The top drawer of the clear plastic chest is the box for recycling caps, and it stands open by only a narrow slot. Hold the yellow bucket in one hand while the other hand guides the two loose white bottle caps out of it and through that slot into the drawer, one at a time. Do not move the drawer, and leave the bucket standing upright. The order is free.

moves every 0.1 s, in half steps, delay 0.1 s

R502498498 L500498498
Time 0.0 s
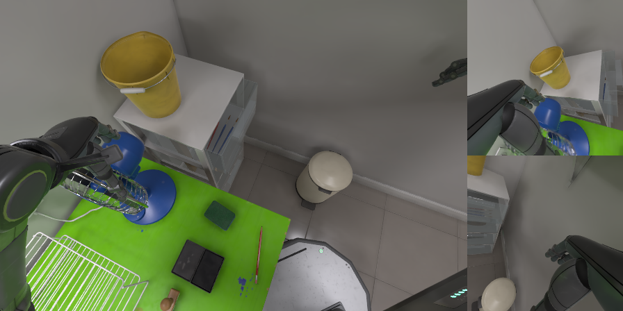C565 R639606340500600499463501593114t518487647i525624648m505625649r485625645l467623622e732568296 L436591295500600500537500407114t518513647i525376648m505376649r485375645l467377622e413593214

hold
R498500498498502504500
R494504500496508508500
R488508500492514516500
R482514504488520522500
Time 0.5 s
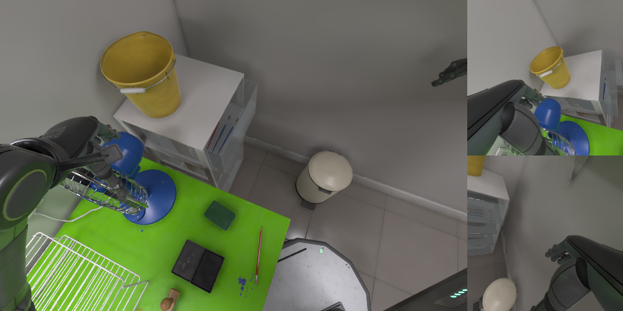C565 R638607340498600498465501594114t518487647i525624648m505625649r485625645l467623622e732568296 L436591295500600500536500407114t518513647i525376648m505376649r485375645l467377622e413593215

R478518506483524528500
R472522507477530534500
R466524509473534537500
R462526511469540541500
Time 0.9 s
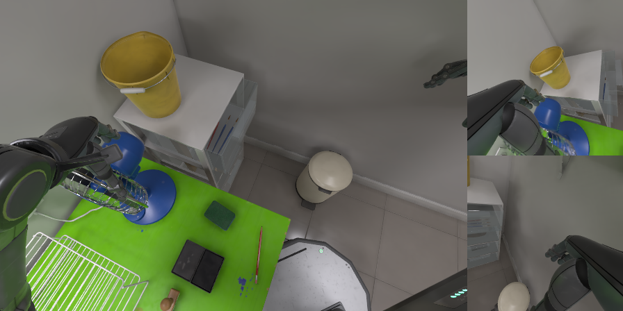C565 R634610341483598490477505597114t518487647i525624648m505625649r485625645l467623622e730576298 L436591295500600500536500407114t518513647i525376648m505376649r485375645l467377622e413593215

R458530513465544545500
R456532513461548547500
R454534515457550547500
R454534515455550547500
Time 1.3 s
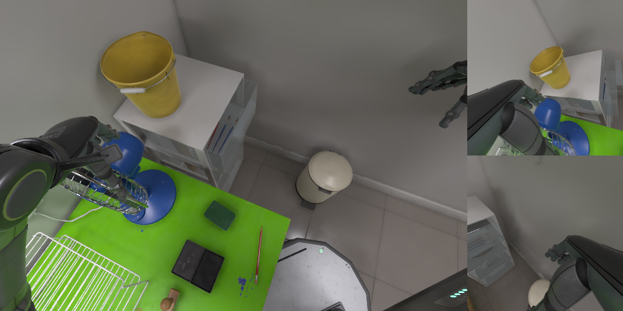C565 R625614343455587479498522597114t518487647i525624648m505625649r485625645l467623622e727590299 L436591295500600500536500407114t518513647i525376648m505376649r485375645l467377622e413593215

R454534517451552545500
R454534517451550545500
R456536517449550543500
R458536515449548539500
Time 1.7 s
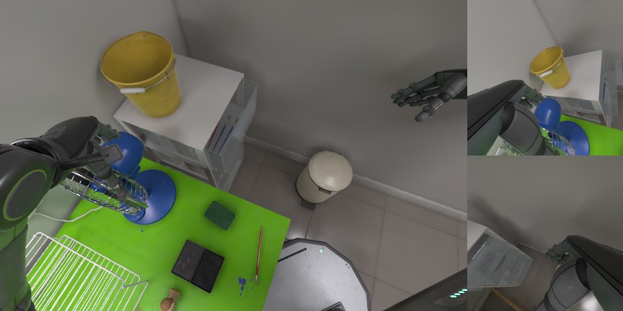C565 R616619346427563476516551585114t518487647i525624648m505625649r485625645l467623622e721607300 L436591295500600500537500407114t518513647i525376648m505376649r485375645l467377622e413593214

R460536513449544535500
R464532511451540531500
R468532509455536527500
R472528507460532523500
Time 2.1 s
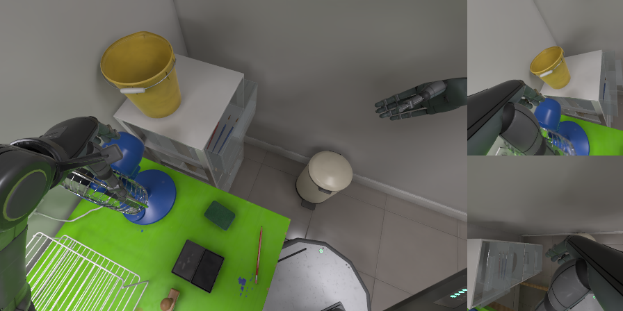C565 R607624349409538482521578560114t518487647i525624648m505625649r485625645l467623622e714621298 L436591295500600500537500407114t518513647i525376648m505376649r485375645l467377622e413593214

R476526506466528519500
R480520504472522515500
R484516502478516512500
R490510500486510508500
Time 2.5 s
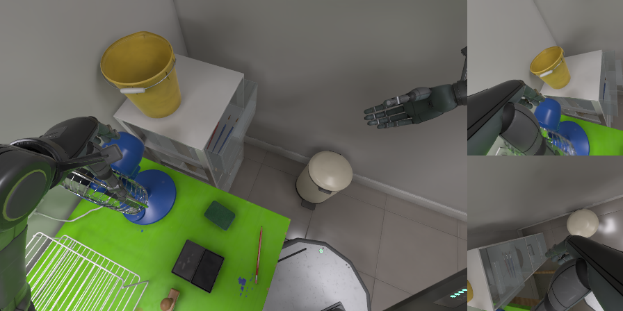C565 R602629351403523492519591537114t518487647i525624648m505625649r485625645l467623622e708630296 L436591295500600500536500407114t518513647i525376648m505376649r485375645l467377622e413593214

R496504500492506504500
hold
hold
hold
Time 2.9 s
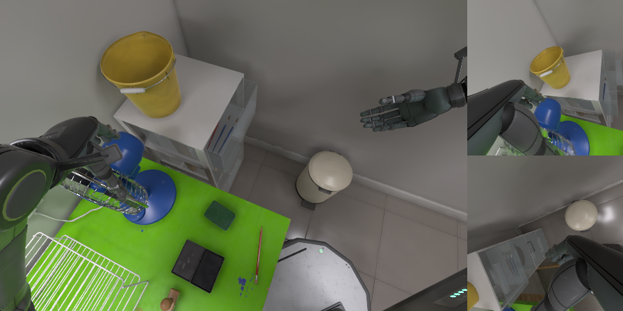C565 R601630352402520495517594530114t518487647i525624648m505625649r485625645l467623622e706633295 L436591295500600500536500407114t518513647i525376648m505376649r485375645l467377622e413593214

hold
hold
R502498496
hold
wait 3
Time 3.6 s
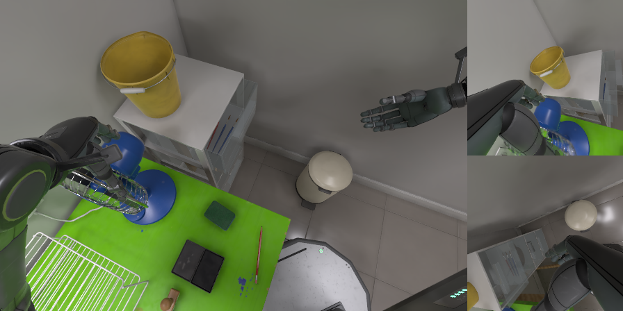C565 R601630351402520495517594530114t518487647i525624648m505625649r485625645l467623622e706633295 L436591295500600500537500407114t518513647i525376648m505376649r485375645l467377622e413593214

R502492498 L502494496
R502482498e496488502 L502484496e502490504
R502466498e496472502 L502468496e502474504
R500452498e494458502 L500450498e502458506
R502440498e496446506 L500438498e502448508
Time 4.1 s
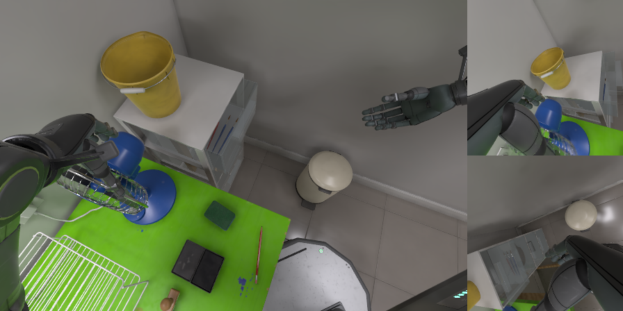C565 R601626352402520495517594530114t518487647i525624648m505625649r485625645l467623622e707630296 L436588295500600500536500407114t518513647i525376648m505376649r485375645l467377622e413591214

R500434498e498442508 L500434498e502444510
R502436498e498444506 L502438498e502446508
R500440498e496446504 L502440498e502448508
R502444498e496448502 L502442498e502450506
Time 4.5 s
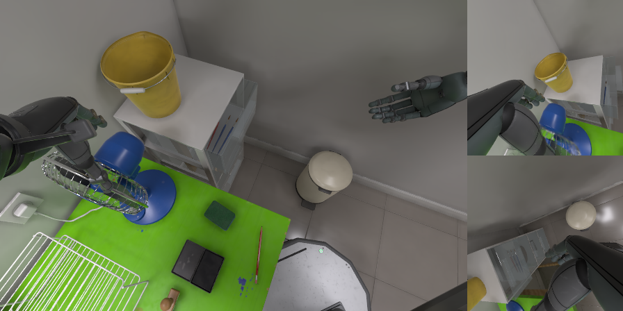C565 R601617351402520495517594530114t518487647i525624648m505625649r485625645l467623622e707620296 L436578295500600500536500407114t518513647i525376648m505376649r485375645l467377622e413581215

R502444498e496450502 L500444498e502450506
R502446498e496452500 L500446496e502452504
R500446498e494452502 L500446496e502452504
R500446498e494452502 L502444496e502452506
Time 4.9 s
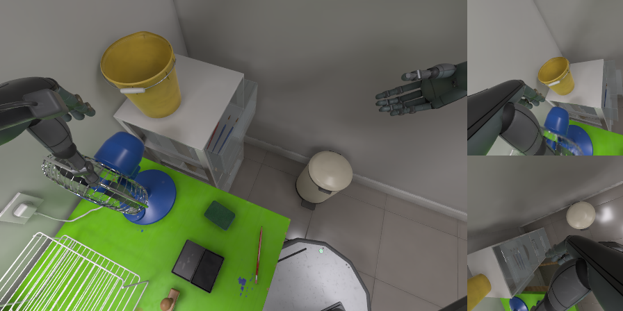C565 R601608352402520495518594530114t518487647i525624648m505625649r485625645l467623622e707611296 L436569295500600500536500407114t518513647i525376648m505376649r485375645l467377622e413572215

R500448498e494454500 L502446498e502454506
R502446498e496452500 L502446498e502454506
R502450498e494454498 L500450498e504456504
R502460498e492462494 L500460498e504464500
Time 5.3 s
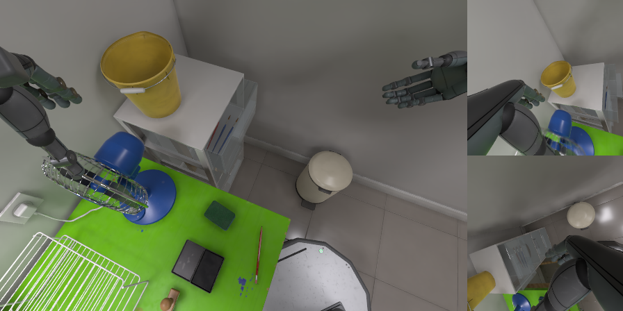C565 R601599352402520495517594530114t518487647i525624648m505625649r485625645l467623622e707602296 L436560295500600500536500407114t518513647i525376648m505376649r485375645l467377622e413562215

R502476498 L500476498
L502490496
R500496498
L502496498
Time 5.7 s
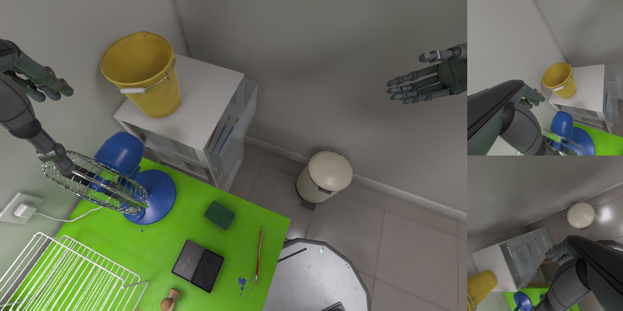C565 R601594351402520495517594530114t518487647i525624648m505625649r485625645l467623622e706597295 L436555294500600500536500407114t518513647i525376648m505376649r485375645l467377622e413557214

hold
hold
L506502508508498504500t500499500i500501500m500501500r500501500
L514510522516494508500t500496501i500504501m500504500r500504500l500503502
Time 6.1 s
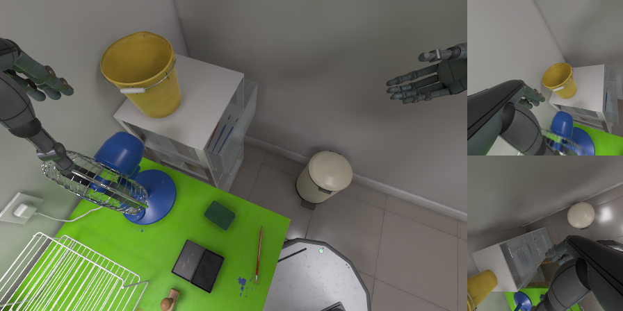C565 R601594352402520495517594530114t518487647i525624648m505625649r485625645l467623622e706597295 L436555295500600500537500407114t518513647i525376648m505376649r485375645l467377622e413557214

L521520542528492515500t500493501i500507501m500508500r500508500l500505503
L529526557536488517500t500491501i500509500m500510500r500510500l500507504
L533532569542486519500t500490500i500510500m500510500r500510500l501508504
L536534575546484517500t500490500i500509500m500510500r500510500l501509504
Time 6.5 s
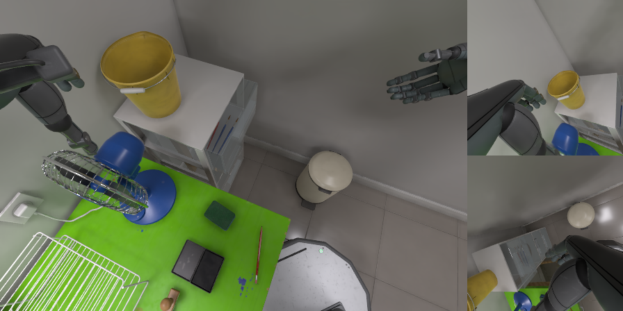C565 R601594351402520495518594530114t518487647i525624648m505625649r485625645l467623622e706597295 L438558301493599513540515409104t518505648i525384650m505384649r485383645l466382625e417566219

L532534575540482515500t500490500i500510500m500510500r500510500l501509503
L529532573532478511500t500490500i500510500m500511500r500510500l500509502
L525532573524476508500t500489500i500511500m500511500r500511500l500510501
L522536578516472506500t500490500i500510500m500511500r500511500l500510500
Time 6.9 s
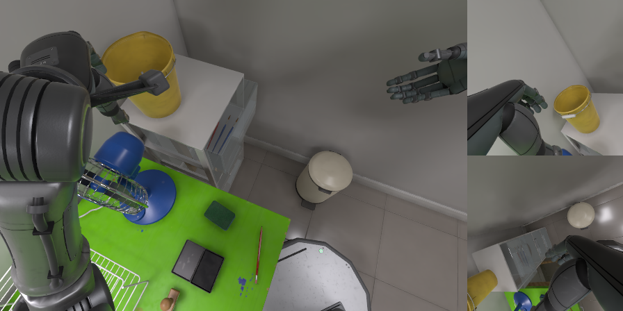C565 R601594352402520495518594530114t518487647i525624648m505625649r485625645l467623622e706597296 L443564317482592536548540422074t518491648i525399649m505399649r485398645l468396630e433589232

L518544586506470502500t500491500i500511500m500511500r500511500l500510500
L516548594496470498500t500491500i500505500m500505500r500505500l500504500
L514552606488470496500t500498500i500505500m500505500r500505500l500504500
L514554614486470494500t500497500
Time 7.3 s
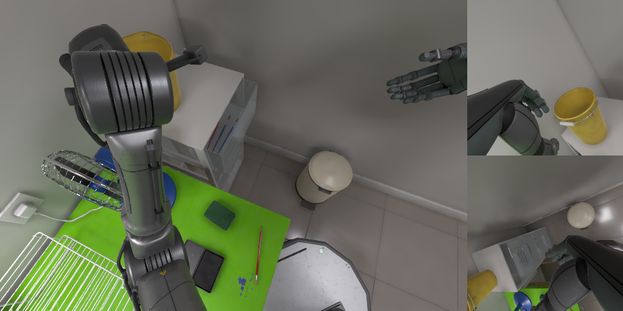C565 R601594352402520495518594530114t518487647i525624648m505625649r485625645l467623622e706597296 L446570330476590536559543431053t518480648i525410649m505410649r485409645l468407630e459604249

L510556620484470494500t500497500i500503500m500501500r500502500
L505554622486472494500t500500499i500501500m500501500
L501550622488474496500t500499500
L499548622492476496500
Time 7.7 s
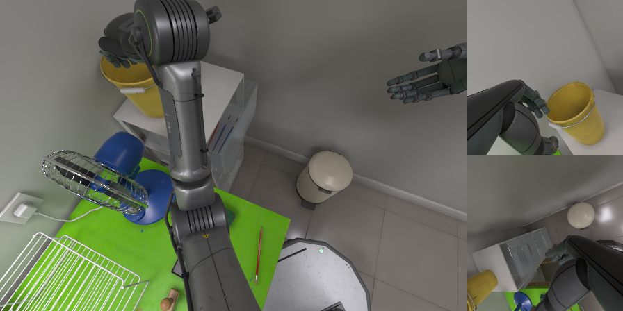C565 R601594352402520495517594530114t518487647i525624648m505625649r485625645l467623622e706596295 L448581352476594522573533440047t518478648i525413649m505412649r485412645l468409630e478603265

L498546620496478498500
L498544614498480498500
L496536598500484500500m500499500
L496528576502488500500
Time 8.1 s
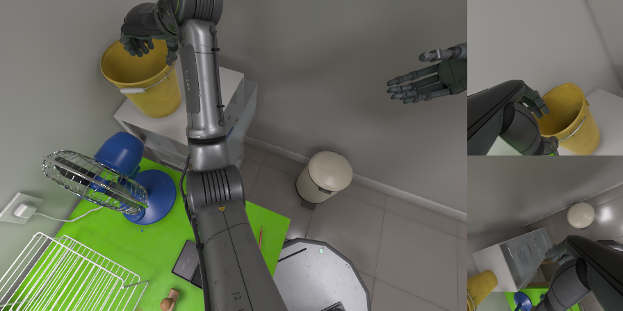C565 R601594352402520495517594530114t518487647i525624648m505625649r485625645l467623622e706596295 L447589373475596514581529449046t518477648i525413649m505413649r485412645l468409630e486593277

L497514544
hold
hold
hold
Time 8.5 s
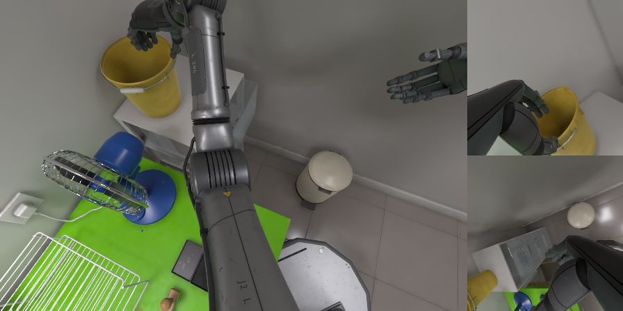C565 R601594352402520495517594530114t518487647i525624648m505625649r485625645l467623622e707596295 L447592381475596514583529453047t518477648i525413649m505412649r485412645l468409630e489587283

L498500496
hold
L498500498500498500500
L498498496
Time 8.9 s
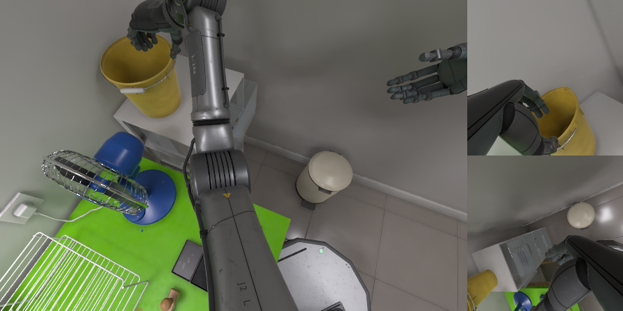C565 R601594352402520495517594530114t518487647i525624648m505625649r485625645l467623622e707596295 L447592381475596514583529453047t518477648i525413649m505412649r485412645l468409630e489587283

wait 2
L498498494
hold
L498498496
Lt500499500m500501500r500501500
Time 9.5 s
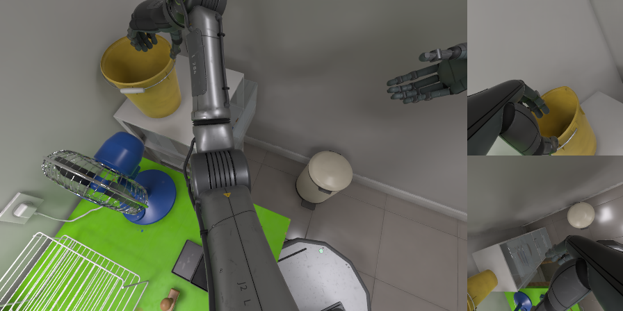C565 R601594352402520495517594530114t518487647i525624648m505625649r485625645l467623622e707596295 L447592380474596514583529453047t518477648i525413649m505412649r485412645l468409630e489587283

L496512496l500501500
L494532496500502500500
L492558496l500501500
L492576498
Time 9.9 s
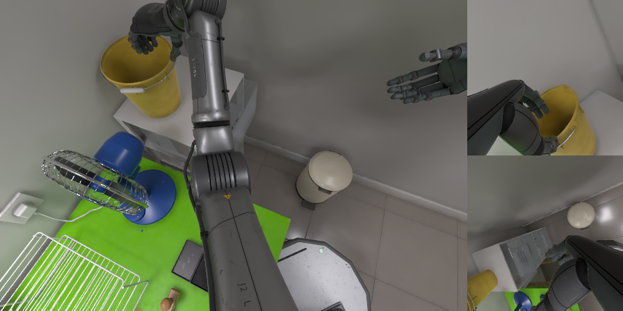C565 R601594352402520495517594530114t518487647i525624648m505625649r485625645l467623622e706596295 L447594380474596514583529453046t518476648i525413649m505413649r485412645l467410630e489588282

L490586500
L490590502
L492584502
L492578500
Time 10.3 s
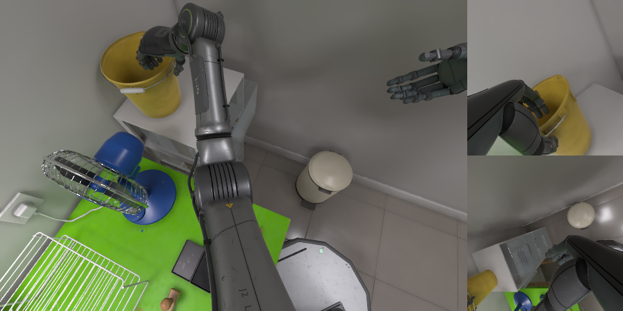C565 R601594352402520495517594530114t518487647i525624648m505625649r485625645l467623622e706596295 L445608381474596514583529452045t518476648i525413649m505413649r485413645l467410630e490593279

L494564500
L494552498
L496534498502500500500
hold
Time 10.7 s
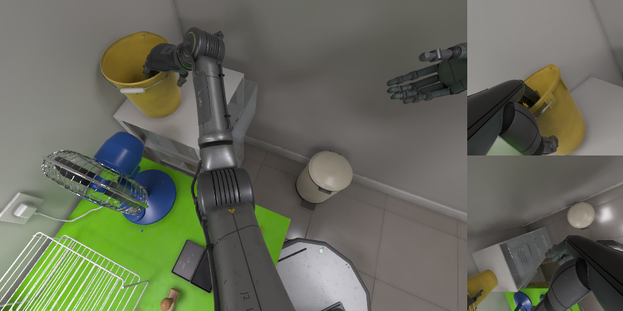C565 R601594352402520495517594530114t518487647i525624648m505625649r485625645l467623622e707596295 L444621381475596514583529452045t518476648i525413649m505413649r485413645l467410630e491596277

hold
Lt500499500i500502500m500501500r500501500l500501500
Lt500495500i500505500m500504500r500504500l500504500
Lt500494500i500505500m500505500r500505500l500505500
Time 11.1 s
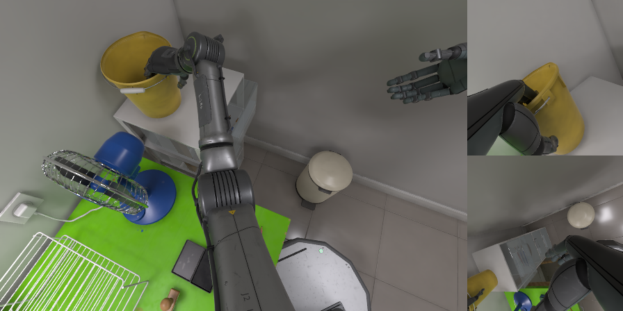C565 R601594352402520495517594530114t518487647i525624648m505625649r485625645l467623622e707596295 L444622382474596515583529453044t518475648i525414649m505414649r485413645l467411630e491597276

Lt500494499i500503499m500501500
Lt499500500i500501500m500501500
Lt499498500i500504500m500503500r500503500l500503500
Lt500496500m500505500r500505500l500505500
Lt500495500i500505500m500505500r500505500l500505500
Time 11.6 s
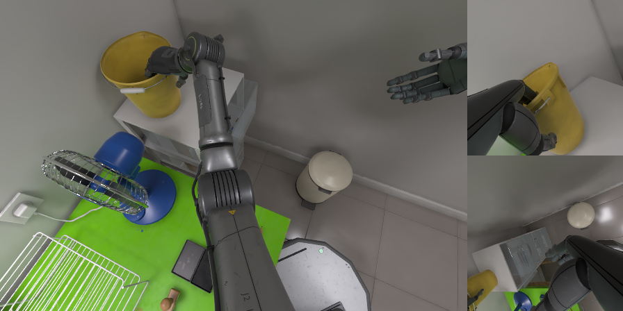C565 R601594352402520495517594530114t518487647i525624648m505625649r485625645l467623622e707596295 L444622382474596515583529453035t518470648i525418649m505417649r485418645l467415630e491597276

Lt500495500i500505500m500505500r500505500l500505500
Lt500496500i500505500m500505500r500505500l500505500
Lt500496500i500505500m500505500r500505500l500505500
Lt500496500i500505500m500505500r500505500l500505500
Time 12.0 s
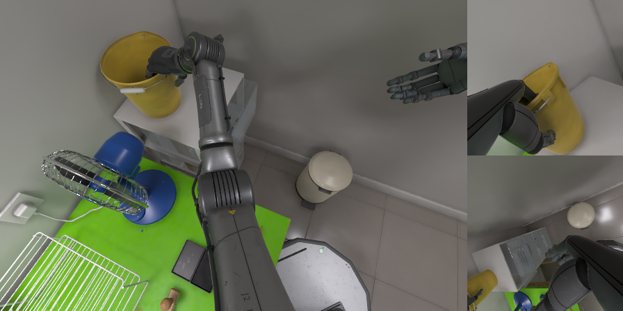C565 R601594352402520495517594530114t518487647i525624648m505625649r485625645l467623622e707596295 L444622382474596515583529453021t518464648i525426649m505424649r485425645l467422630e491597276

Lt500495500i500505500m500505500r500505500l500505500
Lt500495500i500506500m500505500r500505500l500505500
Lt500495500i500506500m500505500r500505500l500505500
Lt500495500i500506500m500505500r500505500l500499500
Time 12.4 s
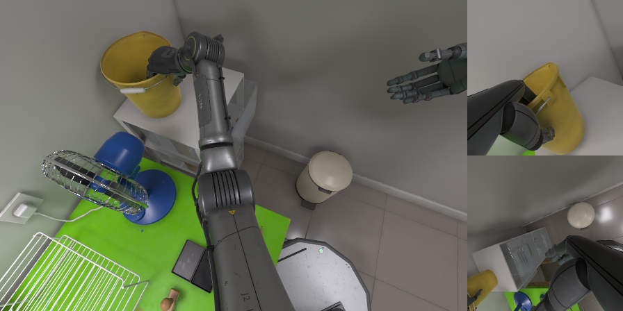C565 R601594352402520495517594530114t518487647i525624648m505625649r485625645l467623622e707596295 L444622382474596515583529453010t518459648i525432649m505431649r485432645l467428630e491597276

Lt499500500i500505500m500505500r500505500
Li500501500m500505500r500504500
Lt501487496i499508497m500502499r500505500l500501500
Lt503473490i499514494m500504497
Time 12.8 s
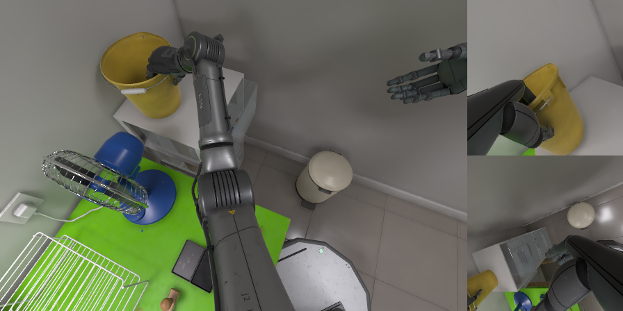C565 R601594352402520495517594530114t518487647i525624648m505625649r485625645l467623622e707596295 L444622382474596515583529453004t518457649i525436650m505436649r485437645l467428630e491597276

Lt504463483i499520491m500506495r501505497l501502499
Lr501507497l501502499
Li495521491m501506497
L498494496502500502500r501506497l499500500
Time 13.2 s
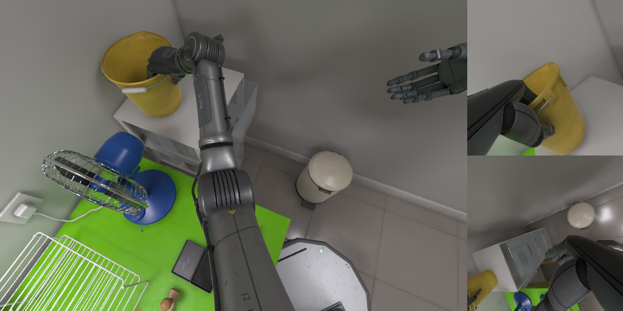C565 R601594352402520495517594530114t518487647i525624648m505625649r485625645l467623622e706596295 L444622381474596514583529453000t522455648i533438650m505439647r485438645l468429629e491597276

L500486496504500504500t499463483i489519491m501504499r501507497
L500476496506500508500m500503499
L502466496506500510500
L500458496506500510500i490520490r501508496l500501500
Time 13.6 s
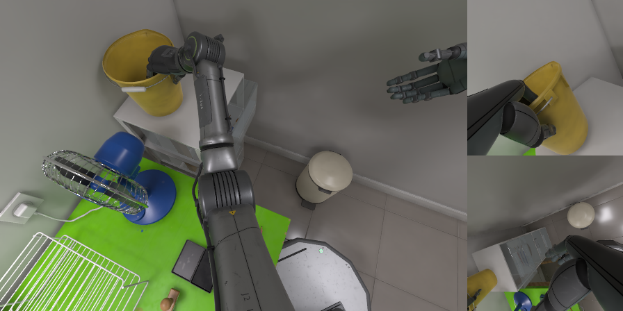C565 R601594352402520495517594530114t518487647i525624648m505625649r485625645l467623622e707596295 L444621381474595515583530453000t522457649i533439649m506440647r485438646l468429630e492597276

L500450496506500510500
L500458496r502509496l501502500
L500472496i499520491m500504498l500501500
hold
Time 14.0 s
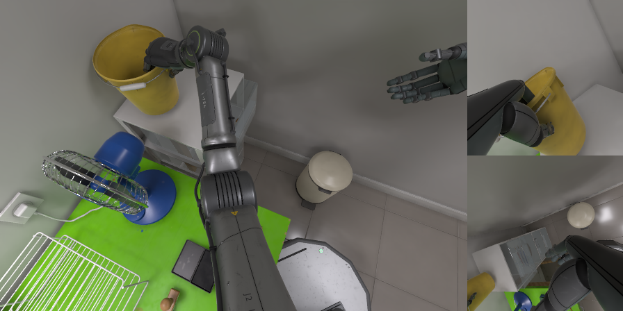C565 R601594352402520495517594530114t518487647i525624648m505625649r485625645l467623622e707596295 L444614382468593518581537454000t519454648i523437649m505440648r485441644l468430630e492598276

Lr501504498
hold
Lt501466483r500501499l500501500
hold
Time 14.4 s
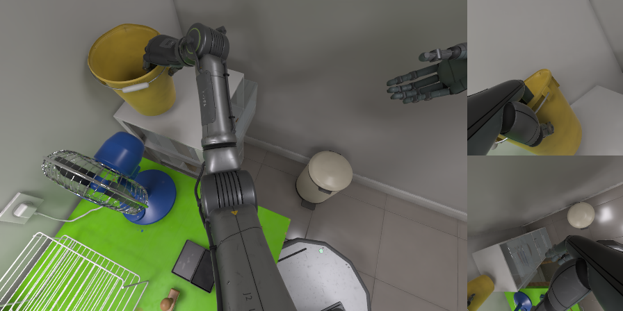C565 R601594352402520495517594530114t518487647i525624648m505625649r485625645l467623622e707596295 L444613382468593519581537454000t519453648i520437649m505440647r486444643l468430630e492597276

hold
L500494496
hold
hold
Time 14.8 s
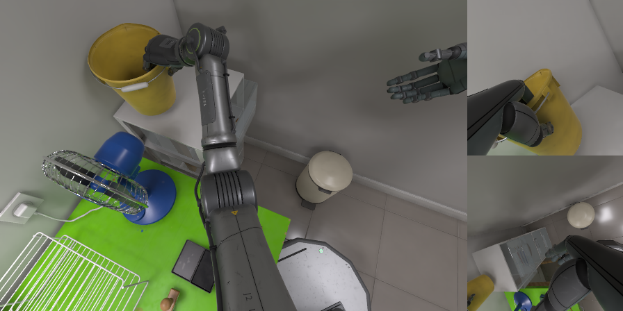C565 R601594352402520495517594530114t518487647i525624648m505625649r485625645l467623622e707596295 L444613381468593519581537454000t519453647i520437649m505440647r486443643l468431630e492597276

hold
R496498496498498500500t500501500i500499500m500499500r500499500 L508496490498510502500t500467484i503521490r500501499l500501500
R490498496496498498500t500504501i500496501m500496500r500496500l500497502 L520496484496520500500
R482498496492496496500t500507501i500493501m500493500r500493500l500495503 L537494475492534496500
R476498494490496496500t500509501i500491500m500490500r500491500l500493504 L549492467490544494500t496466483i495519491r501506497l500501500
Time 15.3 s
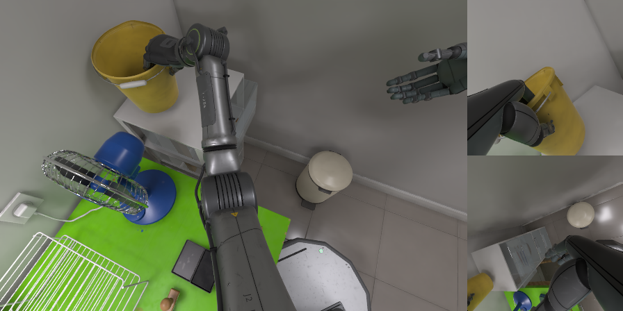C565 R601594352402520494517594529114t518489647i525622649m505623649r485623645l467622623e706597296 L445612381469593519579536450000t522454648i528438649m505440648r485439645l467432630e493599275

R472500493486496496500t500510500i500490500m500489500r500490500l501492504 L559490461492554496500
R470500493482498496500t500510500i500491500m500489500r500489500l501491504 L565490457494560498500
R470500493478500496500t500510500i500490500m500490500r500489500l501491503 L569488455498562500500t492464483i491517492m500502499l500503499
R468498493476502498500t500510500i500490500m500490500r500489500l500491502 L571486455500562500500
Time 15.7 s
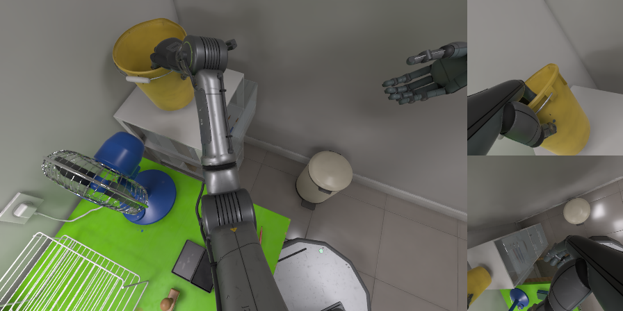C565 R597594351403521491519595523094t518500648i525611649m505611649r485612645l467614627e698600300 L454612376476595521565532431000t524455648i532439649m505440647r485439645l468431630e492607267

R468498491472504499500t500511500i500489500m500490500r500490500l500491501 L571488453500564500500i493519491
R468498491468508499500t500510500i500490500m500489500r500490500l500490500 L573488453500564500500t495467484i498522490m501504498l499500500
R468498493464512501500t500509500i500489500m500489500r500490500l500490500 L573490451500564498500
R468496493460514501500t500509500i500489500m500489500r500489500l500490500 L573490451500564498500t492465483i492519491l499502500
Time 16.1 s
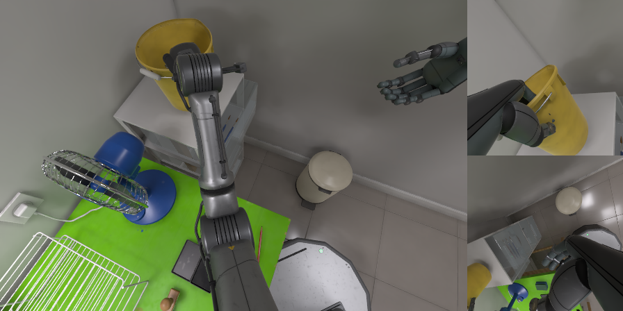C565 R592594350403521489520598506064t518515648i525596649m505596649r485597645l468599630e689603305 L468610368486595528532531410000t523455648i531439649m505440648r485439645l469432630e491614259

R468496493458518503500t500509500i500494500m500494500r500490500l500495500 L573492449500564498500
R468496493454520503500t500509500i500495500m500495500r500495500l500495500 L573492449500564500500
R468496493452524505500t500503500i500496500m500496500r500497500l500496500 L571496449500564498500i494521490m500503498l501502499
R468494495450528505500i500499500m500499500 L571496449500564498500
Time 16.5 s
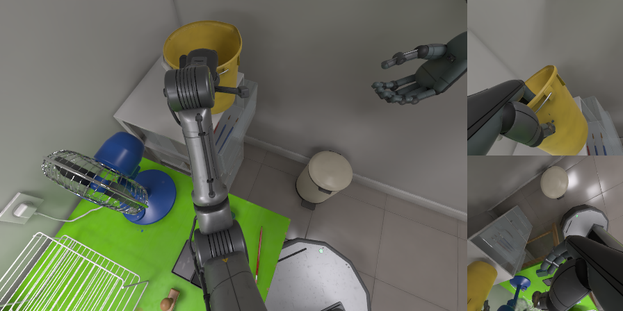C565 R586594350402517495518596479043t518526648i525586649m505586649r485585645l467589630e682606307 L481609361496595530497530405000t522454648i529438650m505440648r485439645l468432630e487617253

R468492495448530503500t500506498i500495499m500498499l500498500 L567498449500564498500
R468492497448530503500t500502500i500499500m500499500 L565500449500564498500
R470492499446530503500t500504500i500497500 L559502451500560498500t491466483m500503499l501501500
R470492499446532503500t500507499i500497499m500498500 L555504451500558498500
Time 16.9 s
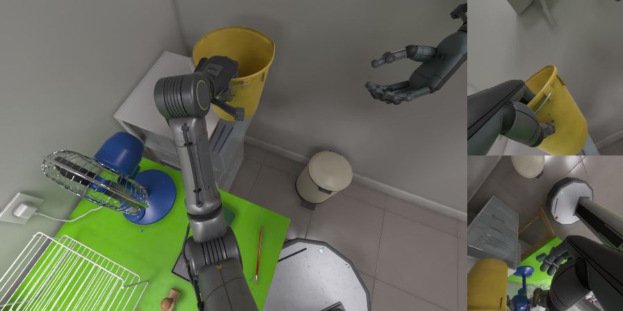C565 R582593350401515505511587453035t518530647i525581649m505583649r485583645l467586630e676608308 L492609354506595530467530411000t522454648i528438650m505440648r485439645l469433629e484618250

R472492499446532503500t500499500i500501500m500499500 L551506453500556498500
R472492499448532501500m500501500 L547508455500554498500
R474492501448532501500m500501500 L543510457502550498500
R474492501448532499500 L539510459502548496500
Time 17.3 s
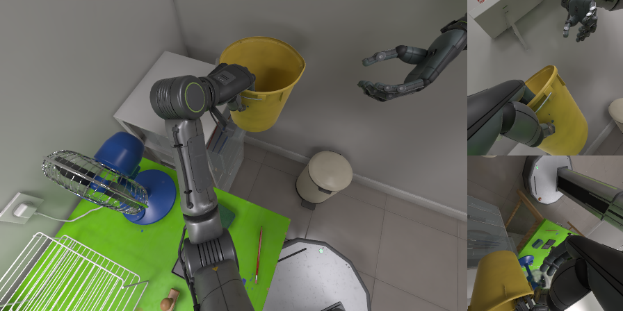C565 R576592351404518520496565424033t518531648i525581649m505582649r485583645l467586630e672610309 L503611345516595525436529429000t522454648i528438650m505440648r485439645l469432630e482617249

R474492501446530499500 L535512461502544494500
R474492501446530499500 L531514465500542494500
R476492504446530497500 L527518467500536494500t490466483i495522489r501507497l501501499
R476494506446532497500 L523522470498532496500
